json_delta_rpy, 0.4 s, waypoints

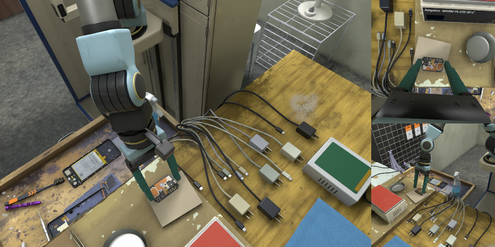R 636 -370 153, 38 -3 -93, -7 -100 1, 60. Camera 827 -474 693, -42 38 -82, 68 74 -1

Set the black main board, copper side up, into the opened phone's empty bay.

{"arm": {"position": {"x": 4.4, "y": -1.2, "z": -10.8}, "rotation": {"roll": -0.1, "pitch": 0.1, "yaw": -0.6}}}
